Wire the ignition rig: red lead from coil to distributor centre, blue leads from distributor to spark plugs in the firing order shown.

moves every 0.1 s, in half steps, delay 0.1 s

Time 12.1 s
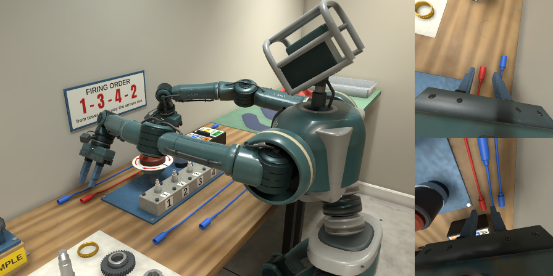C523 R462645577503598519418491557029e535588559 L402645491467582453418500557040e467592459

hold
R500500500500500500500
R502500501
R509506509500502500500
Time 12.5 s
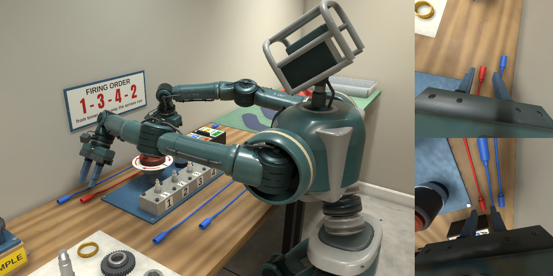C523 R462645577503598519418491557029e536588559 L402645491467582453418500557040e467592459

R515512519500504500500
R514520517
R506528510
R501532503
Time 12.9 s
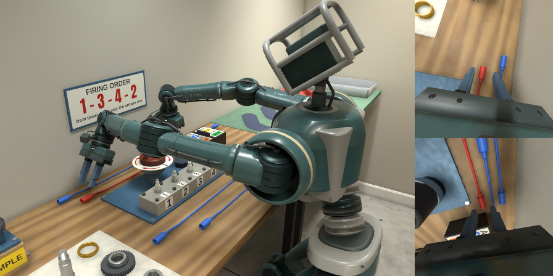C523 R465647580503598519419491558029e538588563 L402645491467582453418500558040e467592459

R500532500 L501504498
R500532500 L497526494497498501500
R500530500 L491548491
R500530500 L492556493
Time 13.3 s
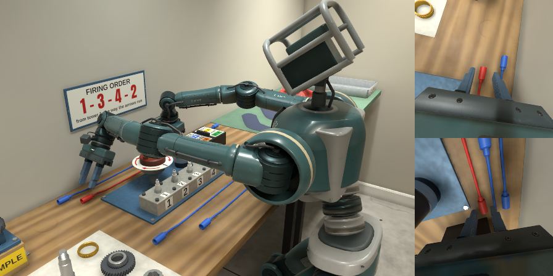C523 R465654580503598519419491558029e537592564 L402647490467582453418500557040e467593459

R500526500 L497550494
R500516500 L499532497
R500510500500500500471 L498514499500500500460
L500504500
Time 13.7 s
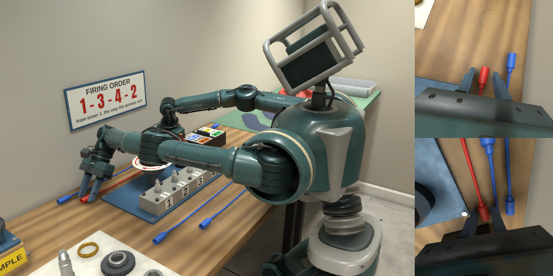C523 R465660580503598519419491558029e537595564 L401657489467582452418500557040e467599460

R500504500
L500502500
hold
hold
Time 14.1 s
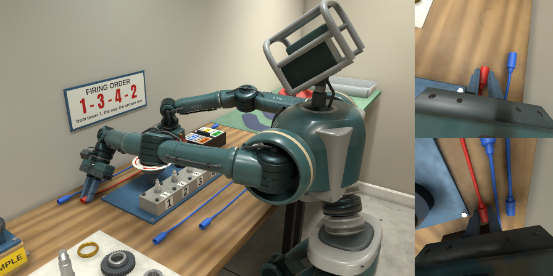C523 R465660581503598519419491558018e537595564 L401658489467582452418500557018e467599460

hold
hold
R496474495491498504500 L504474505511498497500
R496446491479496509500 L509446509523494492500
R501432489472496514500 L514432508531492489500
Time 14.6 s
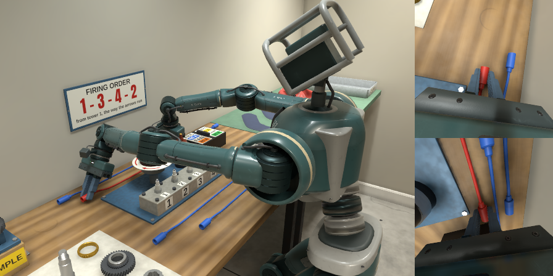C523 R464657580501599515419492558018e538594565 L401654490469584456417499556018e466598458

R505438491471496516500 L517438507532492488500
R506448494468496517500 L518446505532490488500
R509454491468494517500 L521454507532490488500
R512460491468494517500 L525462509533490489500
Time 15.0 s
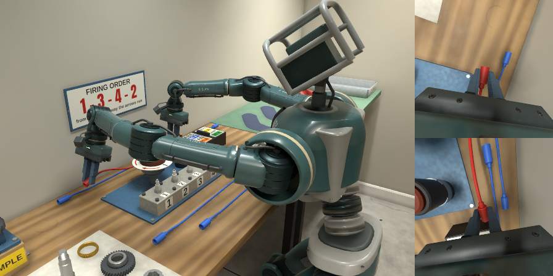C523 R465644578489599492418495557018e545588574 L405642491479595476413493549018e464589448

R511464488468494517500 L528466511534490487500
R510470485468496517500e534500534 L530470512534492487500
R510474485469496515500e534506530 L531470514533492486500
R510474485469494515500 L534472516532490488500
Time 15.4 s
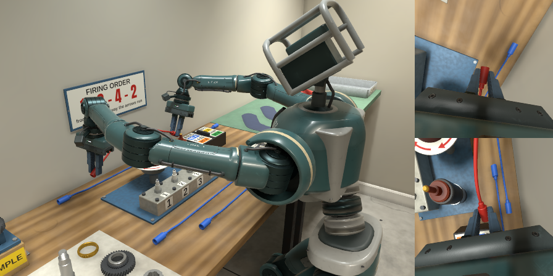C523 R468637575478592469416498555018e554588583 L411635494489599500409490541018e462587436

R511474483468494517500 L536472517533490489500
R512474482468494517500 L538472518534492487500
R513474480468496517500 L541472520534492487500
R510474478469496515500 L542472523532490488500
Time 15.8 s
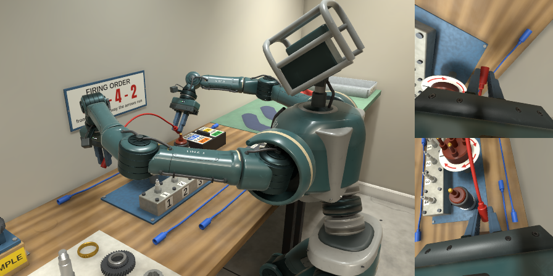C523 R470631572469579448414500551018e560592589 L419629498497597525406489532018e462588425

R509474475469494515500 L542470523532490488500
R508472473468494517500 L546468525533492486500
R506470469468494517500 L548466528534492487500e507510458
R503466465468496517500 L552464535533490489500e507504465
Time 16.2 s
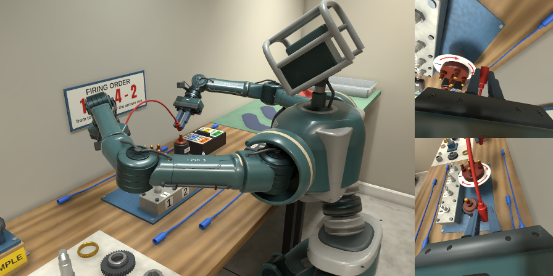C523 R472625566462560430412501548018e566598592 L429622503503588548403491523018e463590415

R502464462468496517500 L552464538534490487500
R499464461469494515500 L553464540534492487500
R497460460471494516500 L551460541533492489500
R496464457471494516500 L549464540532492488500
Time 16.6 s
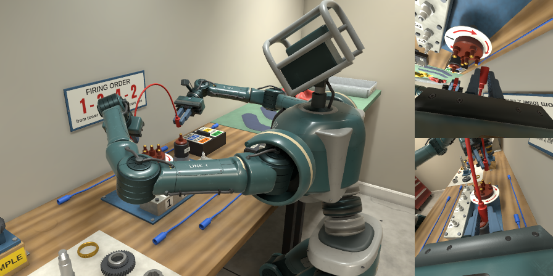C523 R472617558459538417410501545018e568605594 L441614512506572569401495514018e465592408

R498468462472496514500 L546468536529492488500
R499482472478498511500 L534484525520494493500
R505496482487498507500 L524498515512498495500
Re506504501 L512504507506500497500
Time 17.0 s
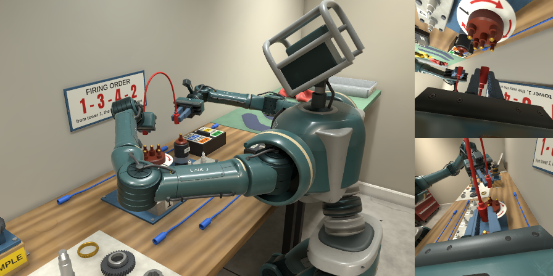C523 R472612550458518411409500542018e568611593 L449609519506558581400499508018e466595405

hold
L501500498
hold
R500504500 L502504501
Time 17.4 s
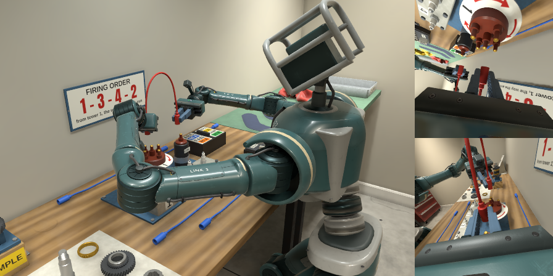C523 R472612550459517410409500542018e569612593 L451610519507556582400500508018e466595404

R510526503 L509528500
R518548505499502502500 L517550498502500501500
R515546506 L513548498
R506532501 L504534500
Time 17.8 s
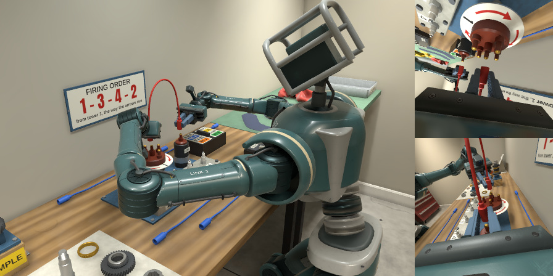C523 R475619551458516411410500543018e571615594 L453617519507556583400500508018e467597402

R500530500 L498530499
R498534499 L498534499
R498534499503500499500 L500536500497500501500
R497540501506500497500 L498544499493500501500
